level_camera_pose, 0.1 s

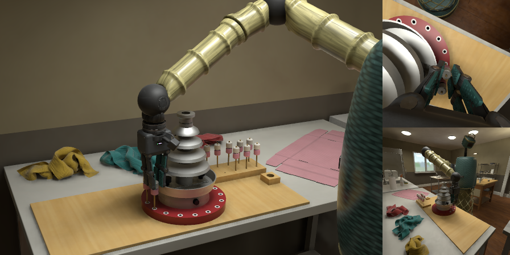R -85 587 1241, 1 100 0, -83 1 -55, 19. Base. Camera 715, 1 33 94, 100 -3 0
R479647560501600500417501445019 B500500500

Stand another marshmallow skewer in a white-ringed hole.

R479647560501600500417501445029
